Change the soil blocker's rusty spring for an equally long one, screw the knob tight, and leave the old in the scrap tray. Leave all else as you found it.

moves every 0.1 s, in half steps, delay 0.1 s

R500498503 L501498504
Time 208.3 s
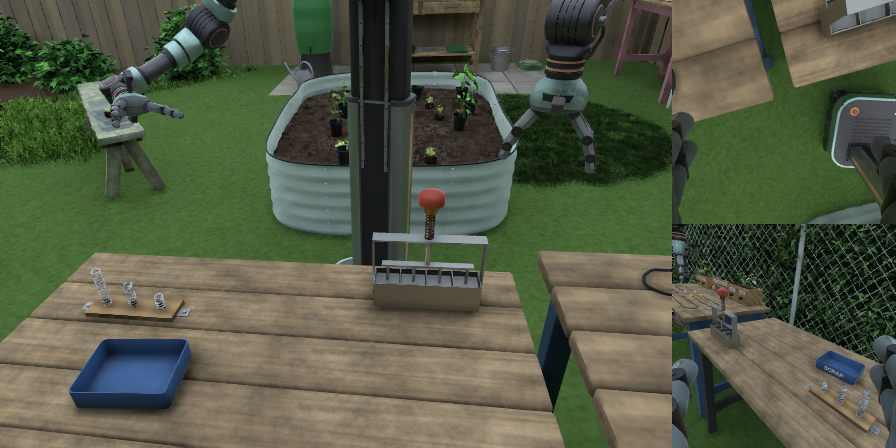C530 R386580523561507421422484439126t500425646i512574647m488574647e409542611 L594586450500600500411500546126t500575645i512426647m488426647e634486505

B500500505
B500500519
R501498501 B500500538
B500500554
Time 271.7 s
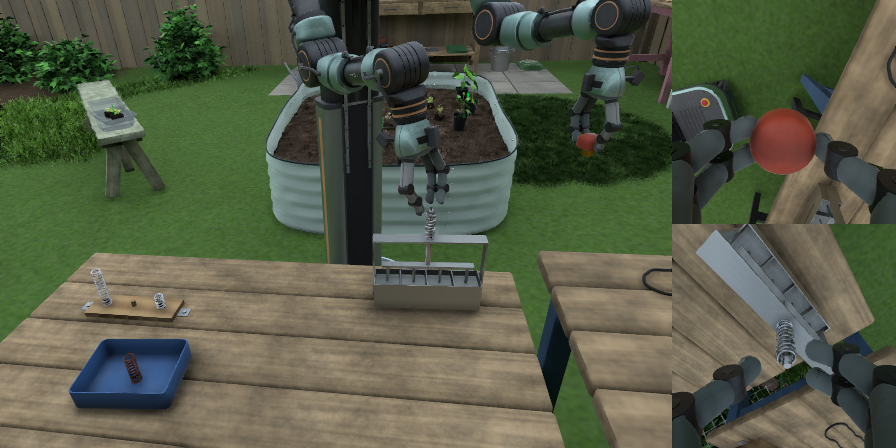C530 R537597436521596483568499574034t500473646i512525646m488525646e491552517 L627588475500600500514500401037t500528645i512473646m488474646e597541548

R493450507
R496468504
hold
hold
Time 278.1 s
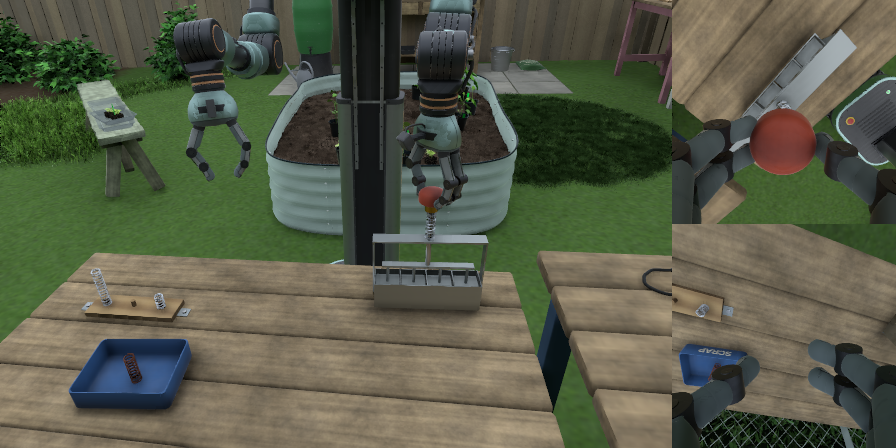C530 R443588457507596474598498520036t500473646i512526646m488526646e454552548 L539594434500600500455500589037t500528645i512473646m488473646e558541512

L499500501500618500500
L499500501500614500500
L499500501500616500500
L499500501501616501500
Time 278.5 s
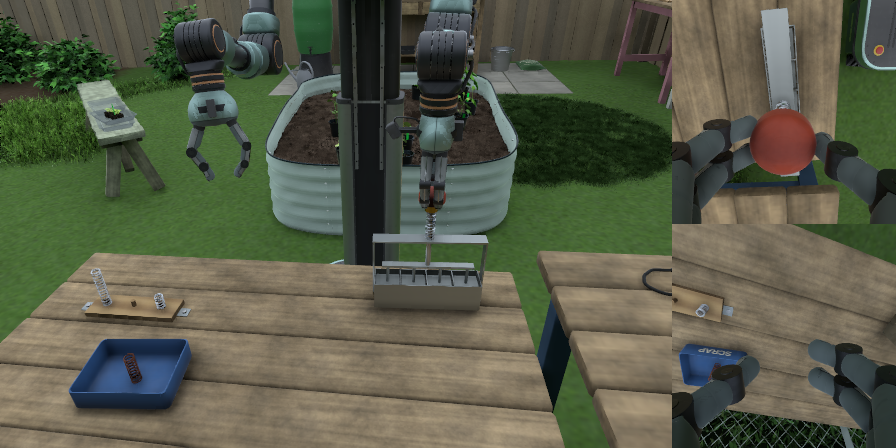C530 R443588457507596474598498520036t500473646i512526646m488526646e454552548 L539594434501600500535500594037t500528645i512473646m488474646e558541512

L499500501501616501500
L499500501500616500500
L499500501500618500500
L499500504500618500500
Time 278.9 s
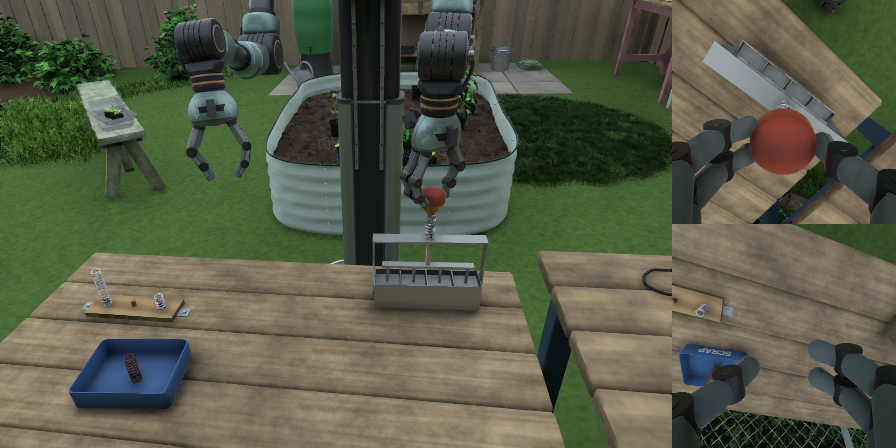C530 R443588457507596474598498520036t500473646i512526646m488526646e454552548 L539594434500600500592500538037t500528645i512473646m488474646e558541512

L499500504500616500500
L499500504500618500500
L499500504500618500500t500486496i500510497m500509498
L499500504500616500500t500495499i500504499m500503499
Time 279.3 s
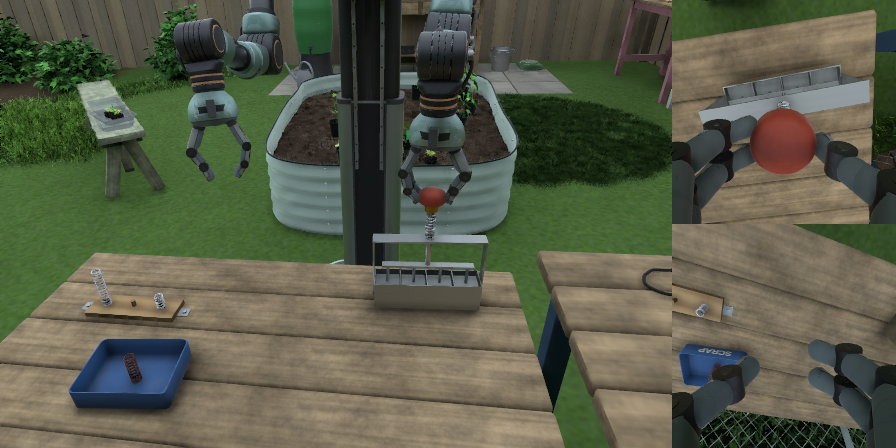C530 R443588457507596474598498520036t500473646i512526646m488526646e454552548 L539595434500600500590500456037t500528645i512473646m488474646e558541512

L500500503500610500500t500501500i500499500m500499500
L500500503500570500500t500502500i500498500m500498500
Lt500503500i500496500m500496500
L500500503500506500500t500504500i500496500m500496500
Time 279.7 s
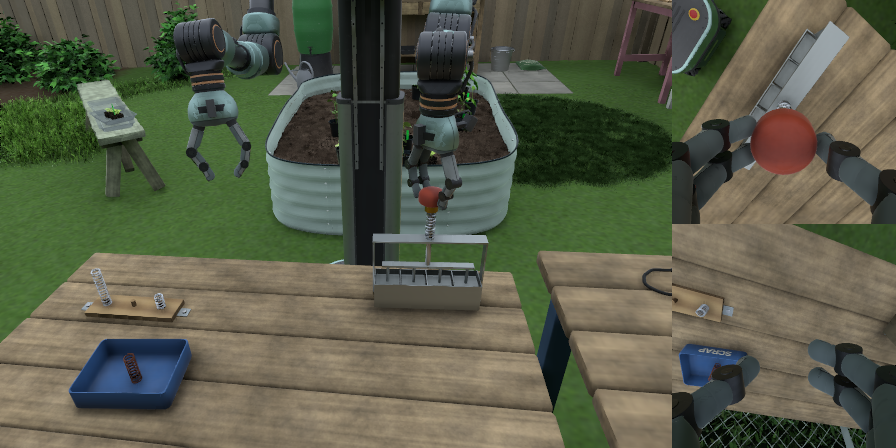C530 R443588457507596474598498520036t500473646i512526646m488526646e454552548 L539595434500600500540500408041t500530646i512472646m488472646e558542512

hold
Lm500498500
L501496501500490500500m500498500
L501496501500452500500i500499500
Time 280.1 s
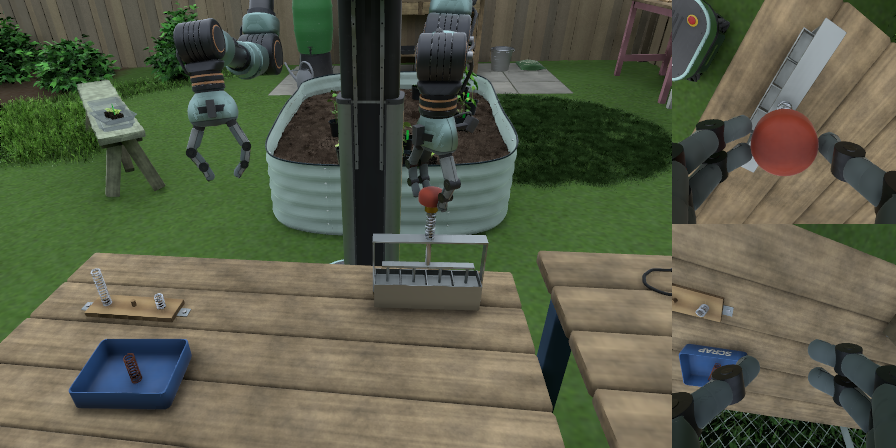C530 R443588457507596474598498520036t500473646i512526646m488526646e454552548 L539595434500600500538500407048t500534646i512468646m488469646e558542512

L501496501500412500500
L500498503500388500500
L500498503500386500500
L500498503500384500500
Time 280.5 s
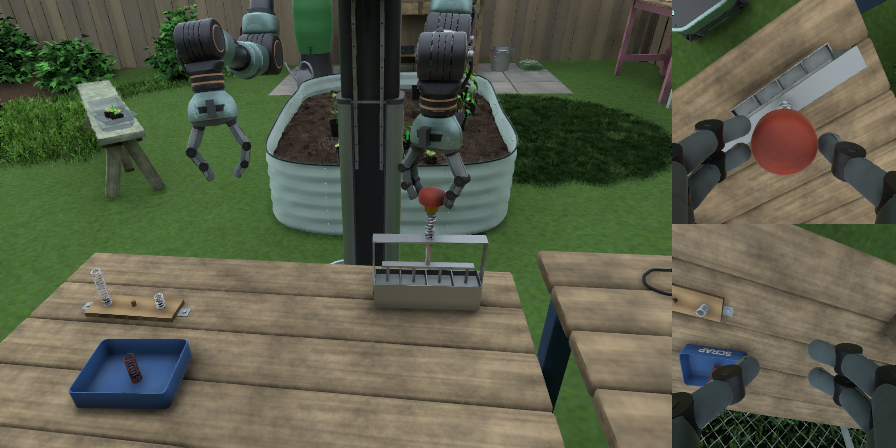C530 R443588457507596474598498520036t500473646i512526646m488526646e454552548 L539595434500600500579500439049t500534646i512468646m488467646e558541512

L501498501500384500500
L501498501500382500500
L501496501500382500500
L500496503500382500500
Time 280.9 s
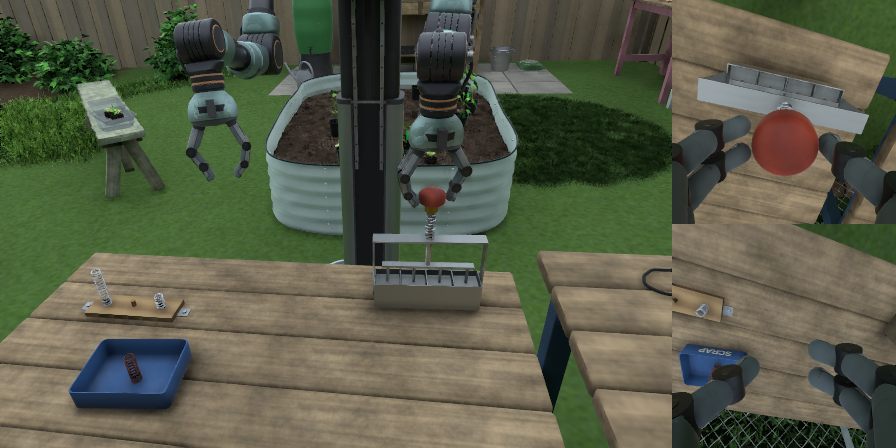C530 R443588457507596474598498520036t500473646i512526646m488526646e454552548 L539595434500600500599500516049t500534646i512468646m488467646e558541512

L500496503500386500500
L501498504500382500500
L503498503500382500500
L501498501500384500500
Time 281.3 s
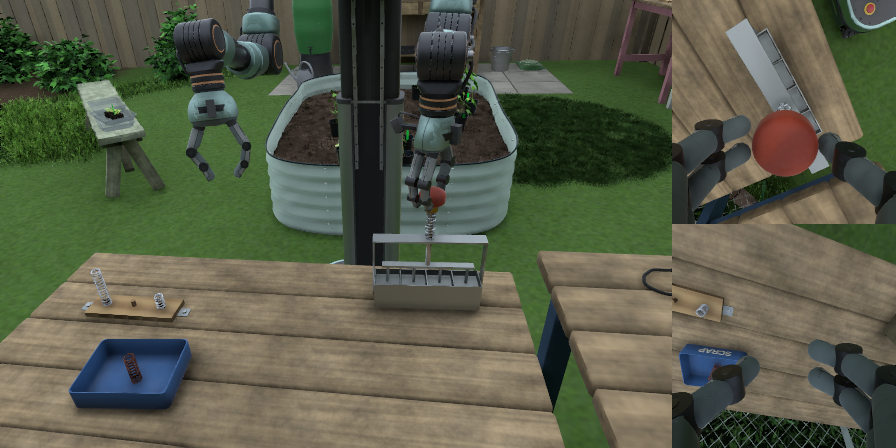C530 R443588457507596474598498520036t500473646i512526646m488526646e454552548 L539595434500600501554500584049t500534646i512468646m488467646e558541512

L500498503500382500500
L500498503500384500500
L500498503500386500500
L501498501500384500500
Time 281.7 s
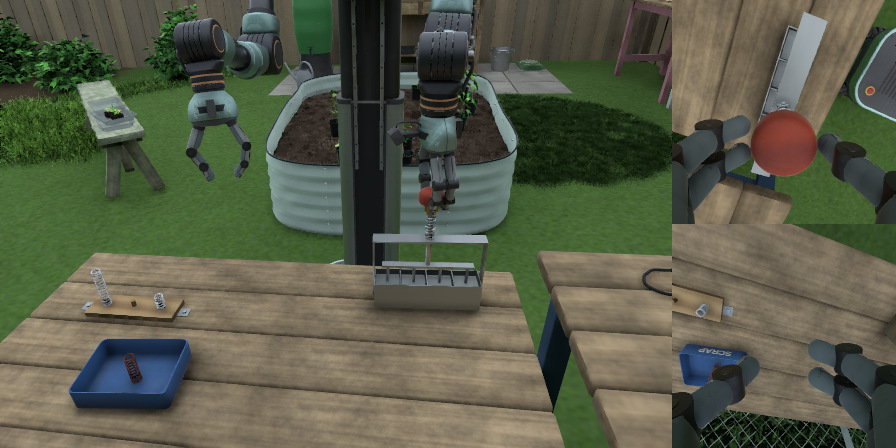C530 R443588457507596474598498520036t500473646i512526646m488526646e454552548 L539595434500600501474499597049t500534646i512468646m488467646e558541512

L501498501500382500500
L500496503500384500500
L500496503499382499500
L500498503499382499500
